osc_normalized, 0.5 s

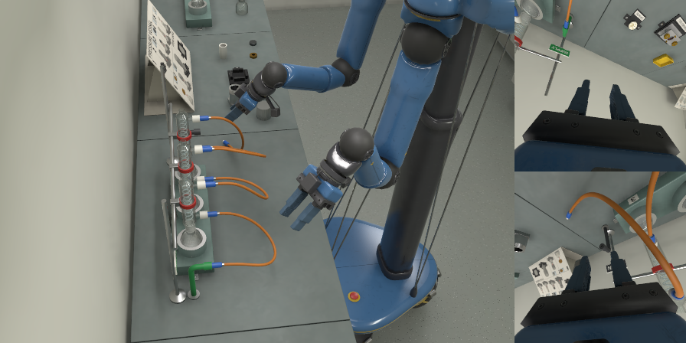R 525 -88 1040, 54 -25 -80, 43 90 0, 38. L 443 515 1206, 65 27 -71, -38 93 0, 38. Base. Camera 643 1377 2213, -10 -71 -70, -99 12 1

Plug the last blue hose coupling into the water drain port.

[0.013, -0.331, -0.620, -0.008, 0.003, -0.463, 0.18, -0.001, -0.002, 0.000, 0.000, 0.000, 0.000, 0.18, 0.000, 0.000, 0.000]
